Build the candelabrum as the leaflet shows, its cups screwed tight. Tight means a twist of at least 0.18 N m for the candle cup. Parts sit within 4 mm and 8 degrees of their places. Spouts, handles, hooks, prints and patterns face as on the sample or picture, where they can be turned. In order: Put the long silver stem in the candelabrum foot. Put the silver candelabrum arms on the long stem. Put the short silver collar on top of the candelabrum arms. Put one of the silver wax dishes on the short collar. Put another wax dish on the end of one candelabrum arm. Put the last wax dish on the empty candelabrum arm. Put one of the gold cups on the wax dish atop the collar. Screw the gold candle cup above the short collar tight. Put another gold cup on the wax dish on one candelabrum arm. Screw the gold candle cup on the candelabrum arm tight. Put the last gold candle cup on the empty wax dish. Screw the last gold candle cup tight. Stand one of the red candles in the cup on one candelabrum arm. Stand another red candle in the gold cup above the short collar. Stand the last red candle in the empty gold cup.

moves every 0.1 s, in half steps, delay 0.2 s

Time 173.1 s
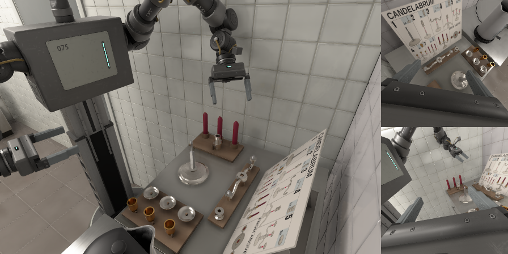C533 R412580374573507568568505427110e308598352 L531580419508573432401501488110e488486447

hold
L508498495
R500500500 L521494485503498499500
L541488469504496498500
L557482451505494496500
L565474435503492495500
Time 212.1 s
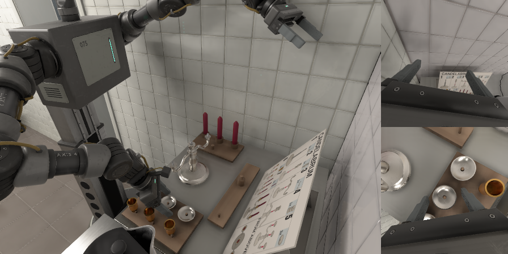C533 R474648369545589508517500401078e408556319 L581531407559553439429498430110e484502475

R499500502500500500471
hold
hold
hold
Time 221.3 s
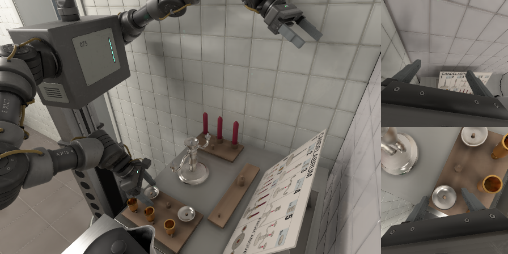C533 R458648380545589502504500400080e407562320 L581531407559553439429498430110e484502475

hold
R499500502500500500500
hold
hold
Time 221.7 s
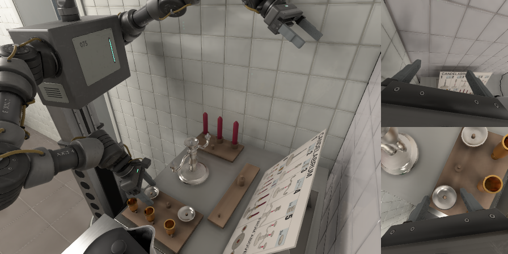C533 R458648380546589502504500400067e407562321 L581531407559553439429498430110e484502475

hold
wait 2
R500484500
R500464500
R503436502
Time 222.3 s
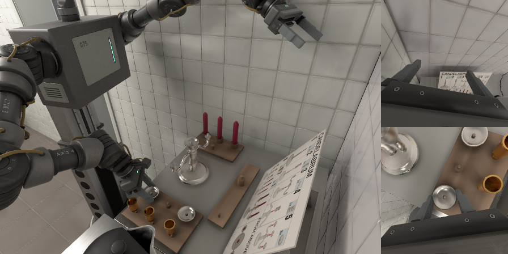C533 R458648380545589502504500400052e407562321 L581531407559553439429498430110e484502475

R507416507500498500500
R515400517e567414514
R526396526499496502500e581400525
R540398535499496502500e584398539
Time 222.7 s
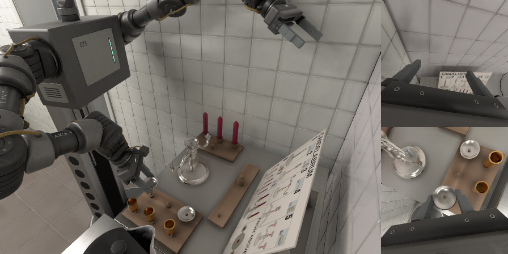C533 R459636380546589503505500400052e411554320 L581531407559553439429498430110e484502475

R551408547499494502500e585404549
R561422557500494500500e583416560
R568434564498494499500
R575448571500494500500
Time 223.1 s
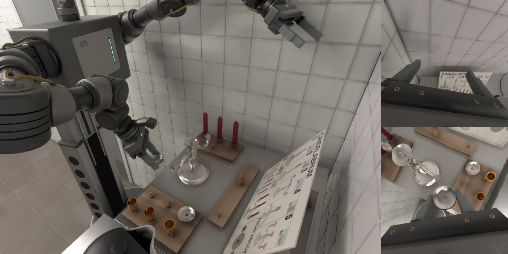C533 R468614389545589504508500400052e427535327 L581531407559553439429498430110e484502475

R581462575500494500500
R582478576500494500500
R583490579501494498500
R583502579501494498500
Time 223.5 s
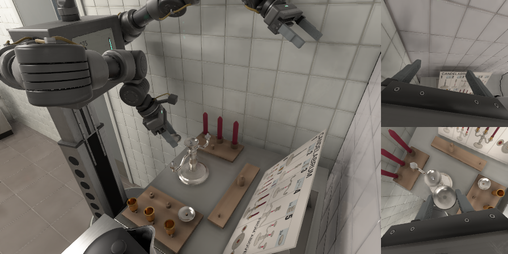C533 R483605403545589505512500401052e442523341 L581531407559553439429498430110e484502475

R581512577e555514578
R579528574501496498500e551522577
R574540570501496498500e543534570
R558548554
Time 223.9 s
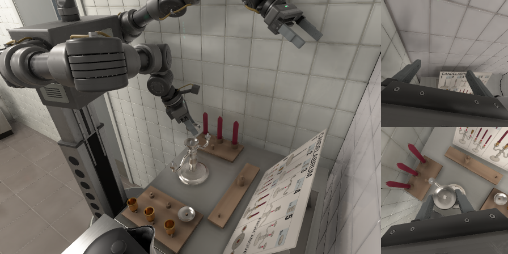C533 R500606419545589507516500401052e454524356 L581531407559553439429498430110e484502475

R541550536
R522540518
R508528505
R500514500
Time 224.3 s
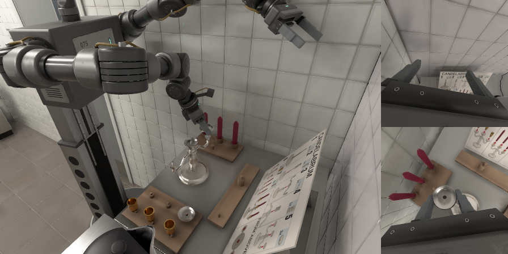C533 R511615430545589508517500401052e461532369 L581531407559553439429498430110e484502475

hold
hold
hold
R500502500
R498504499
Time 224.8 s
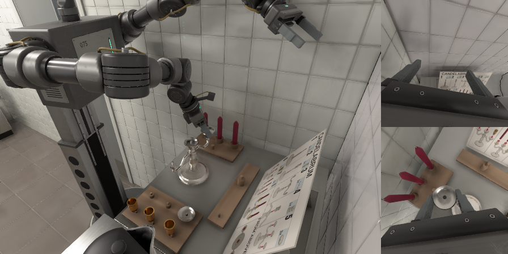C533 R512618430545589508517500401052e462535370 L581531407559553439429498430110e484502475

R498508499
R497510501
R499510502
R499510502
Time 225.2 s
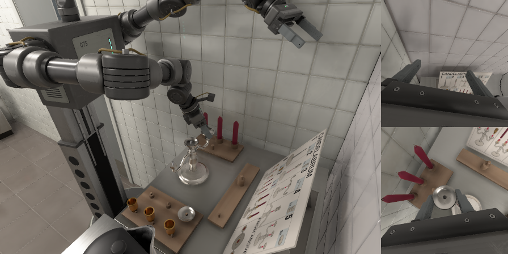C533 R511619430545589508517500401052e462536370 L581531407559553439429498430110e484502475

R500510500
R500510500
R500500500
hold
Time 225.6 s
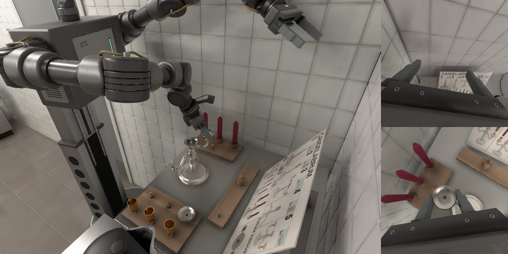C533 R511621430545589508517500401052e462537370 L581531407559553439429498430110e484502475

hold
hold
hold
hold
hold
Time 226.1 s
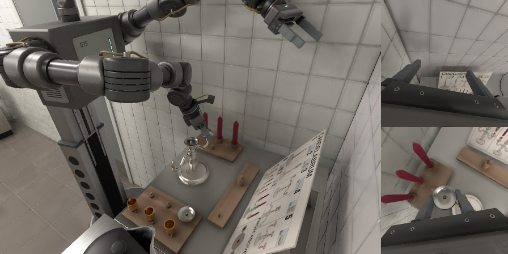C533 R511621430545589508517500401052e462537370 L581531407559553439429498430110e484502475

R500502500
R500506500
R500508500
R499510497
R499514497
R500500500500500500500
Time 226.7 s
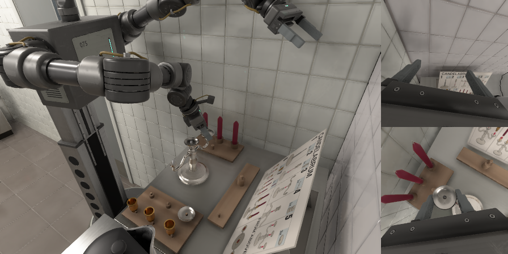C533 R511621430546589508517500401052e462538370 L581531407559553439429498430110e484502475

R500498500499500502500
hold
hold
hold
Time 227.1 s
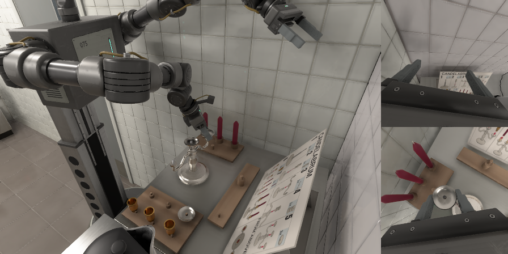C533 R511621430545589508517500401052e462538370 L581531407559553439429498430110e484503475

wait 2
R498502499
hold
R499504497
hold
R500504500
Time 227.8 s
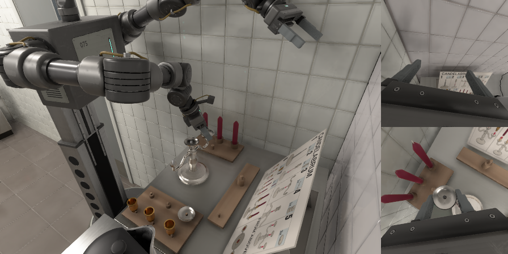C533 R511621430545589508517500401052e462538370 L581531407559553439429498430110e484502475

hold
R501504498
R499504497
R497502501
hold
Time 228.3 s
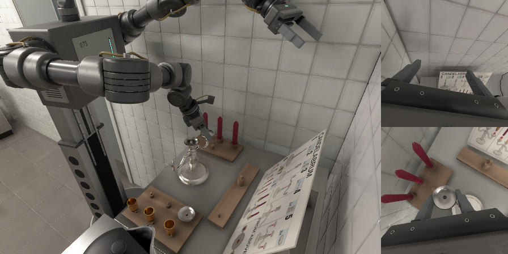C533 R511621430545589508517500401052e462538370 L581531407559553439429498430110e484502475

R499504502
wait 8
R502502501
R502504504
R505504503
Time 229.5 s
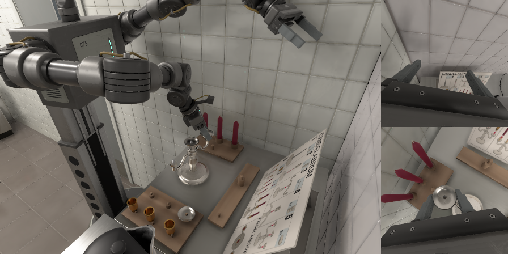C533 R511621430545589508517500401052e462538370 L581531407559553439429498430110e484502475

R504504500
R501502498
R498500499
R497500501
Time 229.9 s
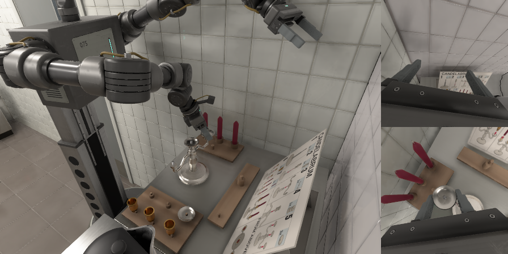C533 R512622430545589508517500401052e462538370 L581531407559553439429498430110e484503475

R497502501
R499504502
R500506500
hold
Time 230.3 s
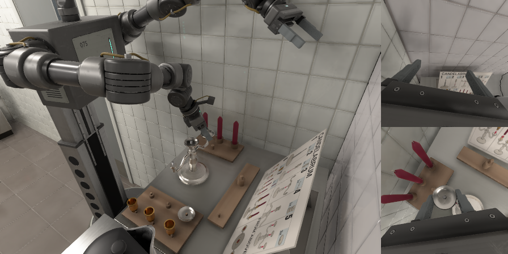C533 R511622430545589508517500401052e462538370 L581531407559553439429498430110e484502475

R500504500
R500504500
R497504501
R498504499
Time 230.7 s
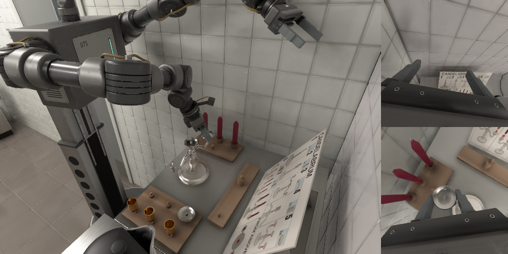C533 R512623430545589508517500401052e462539370 L581531407559553439429498430110e484502475

R500504500499500502500
R500506500
hold
R500504500
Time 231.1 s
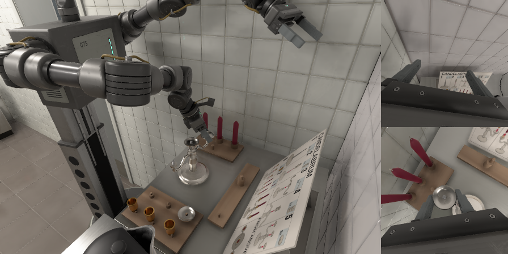C533 R511624430545589508517500401052e462540370 L581531407559553439429498430110e484502475

hold
R500504500
R498506499
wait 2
R501504498
R500500500500500500500
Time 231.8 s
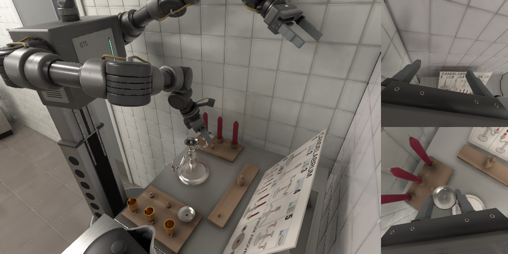C533 R511625430545589508517500401052e462540371 L581531407559553439429498430110e484502475

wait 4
R500500500500500500517
hold
hold
hold
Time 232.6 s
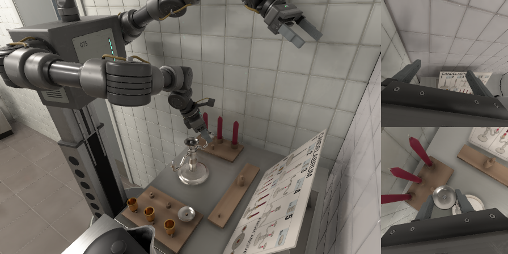C533 R511624430545589508517500401052e462540371 L581531407559553439429498430110e484502475

R500500500
hold
hold
R500482500
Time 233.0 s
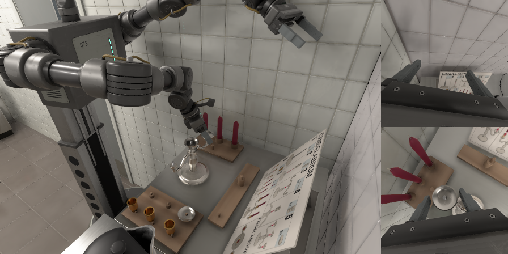C533 R511625430545589508517500401069e462540371 L581531407559553439429498430110e484502475

R499464497
R495440485500506500500
R490430468500516500500
R482432434500536500500
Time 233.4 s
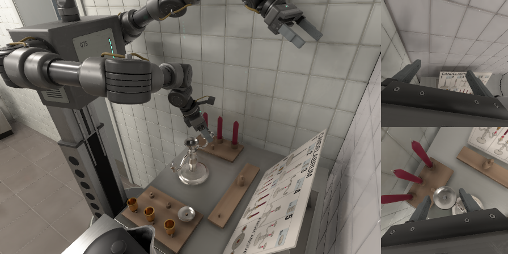C533 R512621430545589508517500401069e462538370 L581531407559553439429498430110e484502475

R475452406500554500503e480438471
R469474388500566500500e482426484
R467494380500574500505e484426495
R466510379498576499500e487438501
